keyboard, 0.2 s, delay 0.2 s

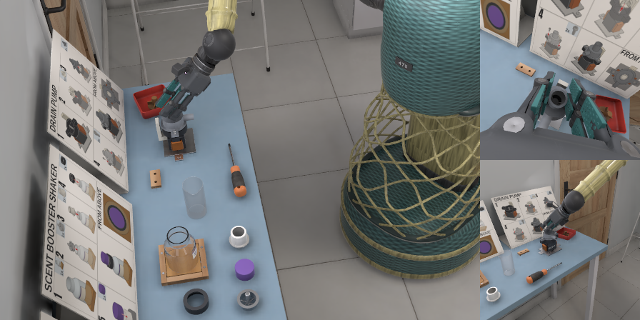R -274 1295 1425, -65 72 -24, -34 1 94, 30. Camera 1433, -4 73 68, 100 6 0

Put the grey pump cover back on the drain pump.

> s1 q2 x29
